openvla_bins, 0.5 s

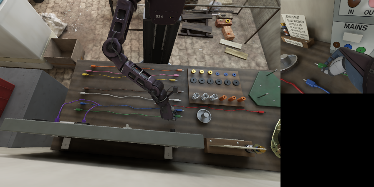R 186 118 690, 63 31 71, -6 93 -36, 1, tips 13 30 105, 13 50 106, 6 36 58, -8 34 52, -18 33 47. Base. Camera 739, -3 -36 -93

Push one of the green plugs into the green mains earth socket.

112 117 96 159 172 154 0 128 134 126 129 121 126 128 128 126 127 128 125 128 130 125 128 128 128
